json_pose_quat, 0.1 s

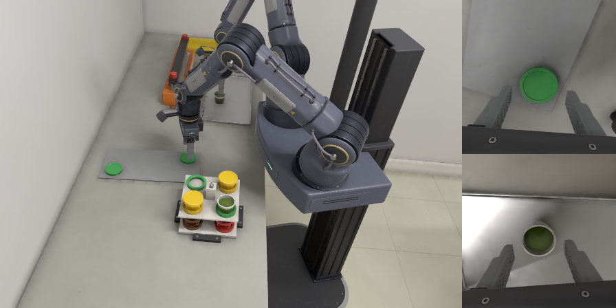R 209 -468 75, 1 0 -100, -17 -98 0, 62. L 394 -136 53, 0 0 -100, 0 -100 0, 66. Base. Camera 587 934 962, -23 -73 -65, -97 24 8
{"right": {"position": [0.209, -0.468, 0.075], "rotation": [0.000, -0.996, 0.087, -0.003], "gripper": 0.062}, "left": {"position": [0.394, -0.136, 0.053], "rotation": [0.000, -1.000, 0.000, -0.001], "gripper": 0.066}, "base": [0.000, 0.000, 0.000]}

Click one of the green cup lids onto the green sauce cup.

{"left": {"position": [0.394, -0.136, 0.040], "rotation": [0.000, -1.000, -0.002, 0.000]}}
